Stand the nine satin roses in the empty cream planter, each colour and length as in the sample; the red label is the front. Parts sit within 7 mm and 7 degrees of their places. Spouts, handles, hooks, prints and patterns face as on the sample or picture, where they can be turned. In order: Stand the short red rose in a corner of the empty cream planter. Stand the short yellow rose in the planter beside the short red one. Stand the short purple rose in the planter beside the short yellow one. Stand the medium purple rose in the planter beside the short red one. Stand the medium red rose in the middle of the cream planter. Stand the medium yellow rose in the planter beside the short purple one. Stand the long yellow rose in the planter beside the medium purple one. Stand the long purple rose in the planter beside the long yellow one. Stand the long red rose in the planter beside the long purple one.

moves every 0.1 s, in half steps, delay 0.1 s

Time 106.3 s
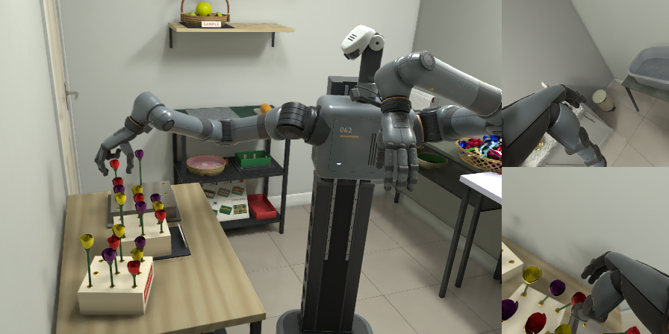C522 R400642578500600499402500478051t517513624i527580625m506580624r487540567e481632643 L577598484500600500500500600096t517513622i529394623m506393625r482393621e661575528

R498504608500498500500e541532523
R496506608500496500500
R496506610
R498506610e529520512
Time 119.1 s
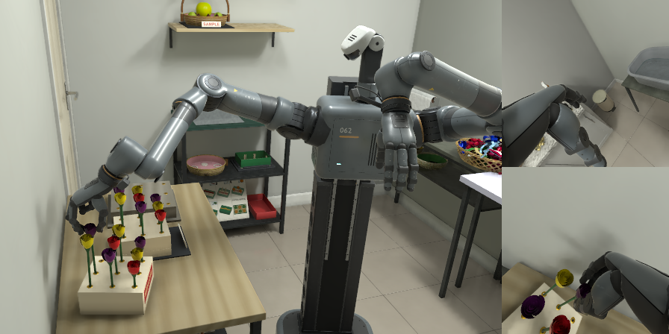C522 R400653507500600500401500483029t517522624i525567625m506569625r486543556e468582588 L577598484500600500500500600096t517513622i529394623m506393625r482393621e661575528

Rt500498500i500502500m500502500
Rt500498500i500502500m500503500
Rt500494500i501508500m500506500r500499502
Rt500492500i501512500m500509500r500499505
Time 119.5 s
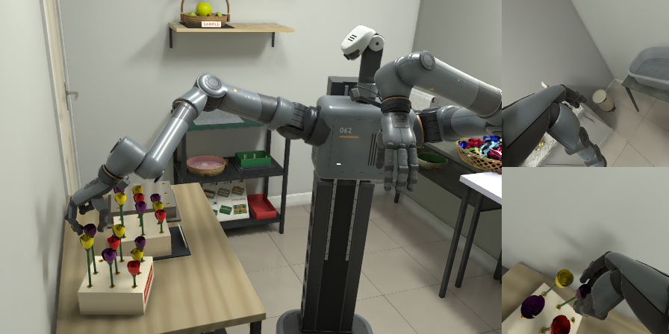C522 R400653507500600500401500483034t516520624i526570625m506572625r486543556e468582588 L577598484500600500500500600096t517513622i529394623m506393625r482393621e661575528

Rr500499505
Rr500499505
Rt500499500i500501500m500502500r500499505
Rr500499504
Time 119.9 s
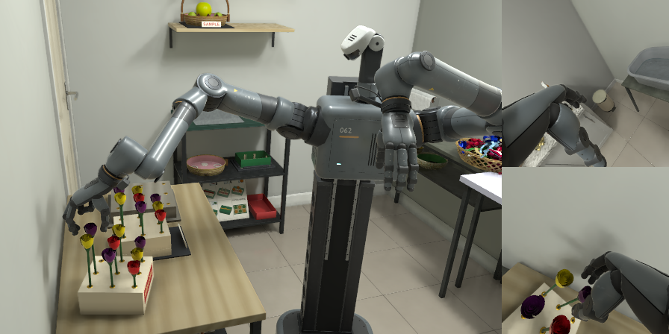C522 R400653507500600500401500483051t516513624i527581625m506580625r487541563e468582588 L577598484500600500500500600096t517513622i529394623m506393625r482393621e661575528

R500496500r500499503
R500482500
R500466502r500500501
R500448506
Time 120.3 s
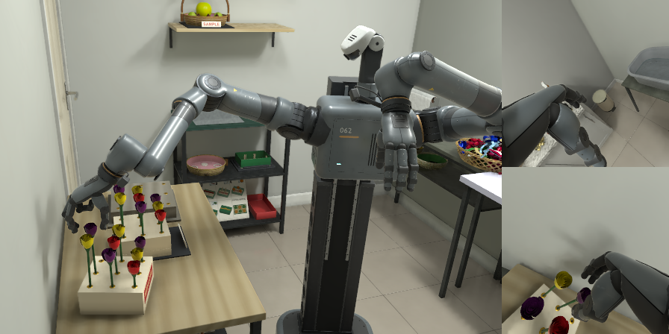C522 R400651507500600500401500483051t516513624i527580625m506581625r487540566e468582589 L577598484500600500500500600096t517513622i529394623m506393625r482393621e661575528

R499438512
R498452534
R494474560
R486490583e486576579
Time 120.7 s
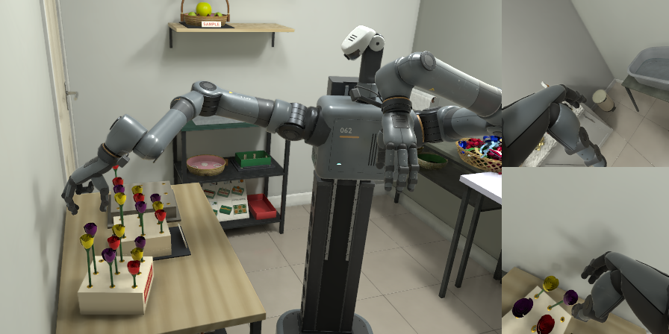C522 R400640511500600500401500483051t516513624i527580625m506581625r487540567e465589597 L578598484500600500500500600096t517513622i529394623m506393625r482393621e661575528

R483498599e496570582
R485502605502498500500e506558583
R487504605502496500500e513550579
R487504603e519548573
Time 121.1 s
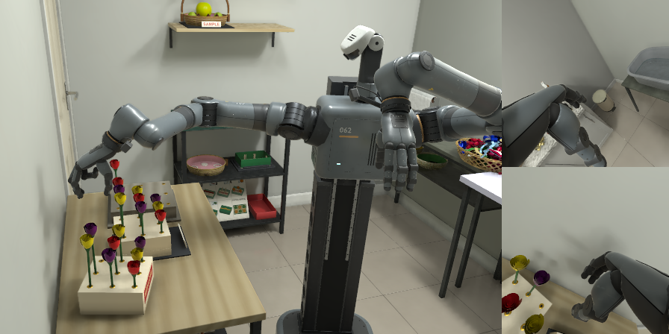C522 R396639533500600500402500482051t516513624i527580625m506581625r487540567e464604614 L577598484500600500500500600096t517513622i529394623m506393625r482393621e661575527

R487504601500496500500e522560562
R485506601e526558556
R485506601502496500500e529554548
R485504601502496500500e529548542
